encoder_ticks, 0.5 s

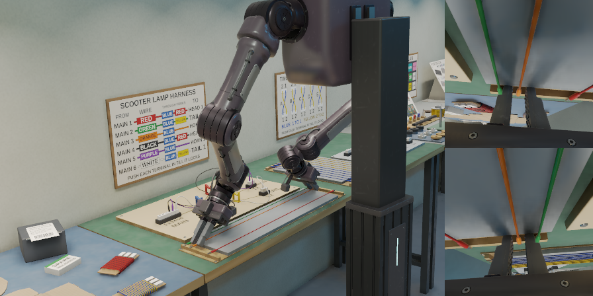R joints 16 26 -77 77 13 -97 -42, 328 -233 803, 9 -70 -70, 99 13 0, 15. L joints -2 40 -59 86 23 -92 -47, 252 365 803, -9 70 -71, -99 -13 0, 15. Torso joints 918. Base. Camera -939 1242 1442, 75 -62 -24, -65 -76 -5
2228,2346,1175,2922,2198,949,1572,15,2020,2508,1379,3027,2313,1006,1508,15,918,0,0,2048

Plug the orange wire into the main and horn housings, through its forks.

2227,2344,1179,2921,2198,946,1571,0,2020,2509,1380,3028,2313,1006,1507,0,918,0,0,2048
